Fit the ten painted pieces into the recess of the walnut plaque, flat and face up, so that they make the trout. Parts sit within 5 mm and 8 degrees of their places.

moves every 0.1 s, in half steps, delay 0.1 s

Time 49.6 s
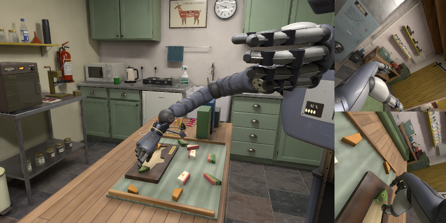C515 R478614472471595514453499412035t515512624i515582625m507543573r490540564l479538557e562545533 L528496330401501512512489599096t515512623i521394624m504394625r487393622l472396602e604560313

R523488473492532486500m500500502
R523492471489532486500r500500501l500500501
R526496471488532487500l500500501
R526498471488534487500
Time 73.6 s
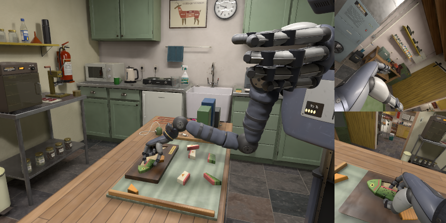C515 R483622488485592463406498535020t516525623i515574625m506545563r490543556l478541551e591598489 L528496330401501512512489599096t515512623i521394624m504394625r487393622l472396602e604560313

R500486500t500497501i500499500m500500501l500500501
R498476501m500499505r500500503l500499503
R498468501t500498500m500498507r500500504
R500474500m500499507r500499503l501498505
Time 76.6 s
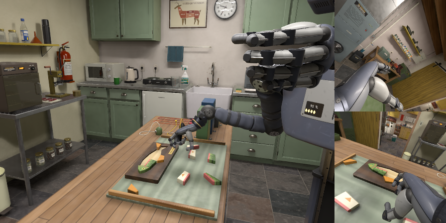C515 R526612501487592463404497527029t515515609i516575607m506543574r490540566l478539559e632579505 L528496330401501512512489599096t515512623i521394624m504394625r487393622l472396602e604560313

R599506534500494500500i500501500
R603508531500494500500m500500501r500500501
R603508526500496500500e582426477
R593518521500496500500e568416492
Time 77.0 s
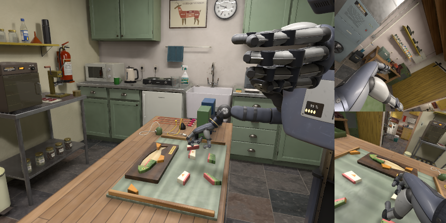C515 R545613507488592463403497524028t516517607i516577607m506543574r490541566l479539560e651564500 L528496330401501512512489599096t515512623i521394624m504394625r487393622l472396602e604560313

R577532517500496500500e546432496
R552540514e524466492
R522540506499498498500e504494499
R504530502e496502505
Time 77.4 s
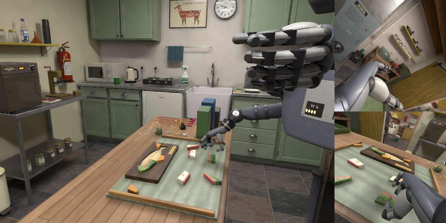C515 R557621511489592463403497522028t516517607i516577607m506543574r490540566l479539560e658555499 L528496330401501512512489599096t515512623i521394624m504394625r487393622l472396602e604560313

R500514500e496502505
R502506499500500500500
hold
hold
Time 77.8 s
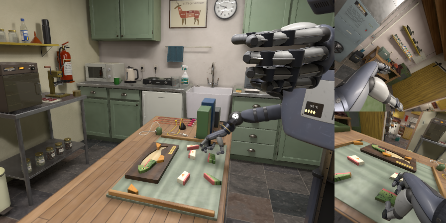C515 R557623510489592462403497522028t516517607i516577607m506543575r490540566l479539560e657556499 L528496330401501512512489599096t515512623i521394624m504394625r487393622l472396602e604560313

hold
hold
R499508498e500498503
R500518497500502500500e498500504
R500520500e498500504
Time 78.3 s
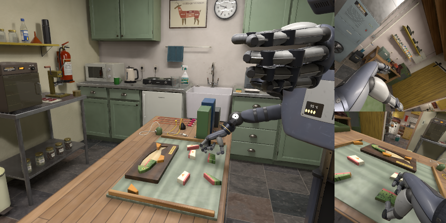C515 R557624510489592462403497522028t516517607i516577607m506543575r490540566l479539560e657556500 L528496330401501512512489599096t515512623i521394624m504394625r487393622l472396602e604560313

R499518498e496500505
R500514500e496500505
R500510500e498500504
Re500500503
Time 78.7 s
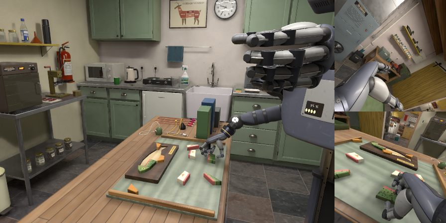C515 R557628510489592462403497523028t516517607i516577607m506543575r490540566l479539560e656556501 L528496330401501512512489599096t515512623i521394624m504394625r487393622l472396602e604560313

hold
hold
hold
Rt500505499i500496500
Rt500506499
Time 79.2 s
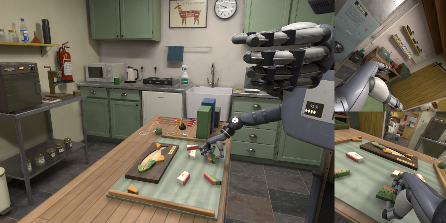C515 R557628510489592462403497523028t516517607i516577607m506543575r490540566l479539560e656556501 L528496330401501512512489599096t515512623i521394624m504394625r487393622l472396602e604560313

Ri500495501
Ri500496500
Ri500495500
Ri501495500
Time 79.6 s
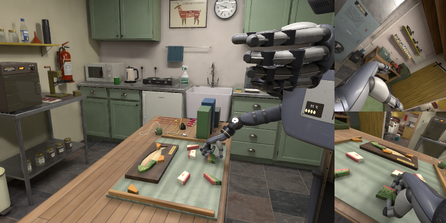C515 R557628510489592462403497523019t516523606i517570607m506543575r490540566l479539560e656556501 L528496330401501512512489599096t515512623i521394624m504394625r487393622l472396602e604560313

Rt500496500i500498500
Rt500501500i500499499m500500499r500500499l500500499
Rt500504499i500498498m500500497r500500497l500500497
R500492500t501506499i501497499
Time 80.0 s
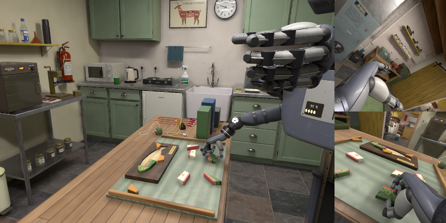C515 R557628510489592462403497523019t516522606i517569607m506543573r490540565l479539559e656556501 L528496330401501512512489599096t515512623i521394624m504394625r487393622l472396602e604560313

R500484500i501496499m500500497r500500497e505498494
R500476500t500502499m500500497r500500497l501500498e506502488
R499470498t499501500i500497499m500500497l500500498e506502488
R486458498m500500497r500501498e502498499
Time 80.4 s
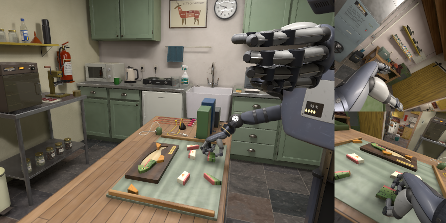C515 R557623510488592463403497523018t517523606i517569608m506543569r490540562l479539556e657556499 L528496330401501512512489599096t515512623i521394624m504394625r487393622l472396602e604560313

R469452498l500501499e491500514
R438458496t500501499e468530524
R411470494e443560530
R398482493500502500500
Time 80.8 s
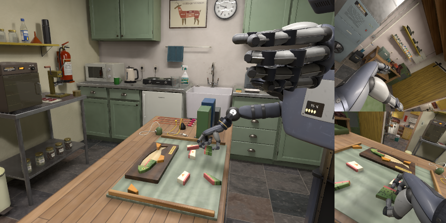C515 R544614509489592462403497523018t517523607i517569608m506543568r490541561l479540555e650562504 L528496330401501512512489599096t515512623i521394624m504394625r487393622l472396602e604560313

R395492493
R395498493
R394498491
R396498490501502502500i501496499
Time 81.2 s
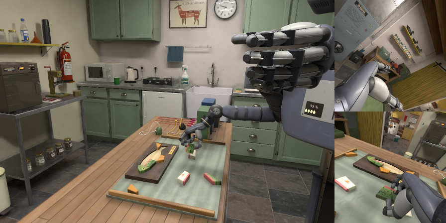C515 R521613507489592462403498524018t517523607i517569608m506543568r490541561l479540555e630572514 L528496330401501512512489599096t515512623i521394624m504394625r487393622l472396602e604560313

R397500492t500502499r500500499l500500499
R395500493t500503499i501495499m500501499r500501498
R398500493m500501498l500501498
R408504493500502500500t500504499i501494498m500500497r500501498
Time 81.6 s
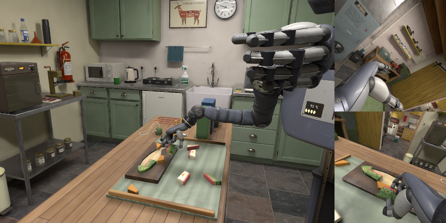C515 R498613505488592463403497524018t517523607i517569608m506544567r490542559l478541554e607578518 L528496330401501512512489599096t515512623i521394624m504394625r487393622l472396602e604560313

R422508493m500500497r499501498l500501498
R452516496m500501498r499501498
R479524498m500501498
R496518501t499503498i500496498
